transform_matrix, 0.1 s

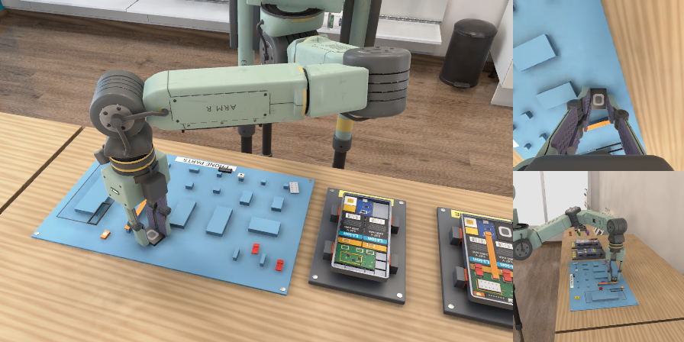R 688 -139 885, 0 0 -100, 93 -37 0, 26. Camera 1108 159 1433, -73 -20 -66, -26 97 0
matrix: 0.365 0.931 0.001 0.688 0.931 -0.365 -0.003 -0.139 -0.002 0.002 -1.000 0.885; gripper: 0.026

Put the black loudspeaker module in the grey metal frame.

matrix: 0.365 0.931 0.001 0.688 0.931 -0.365 -0.003 -0.139 -0.003 0.002 -1.000 0.888; gripper: 0.024
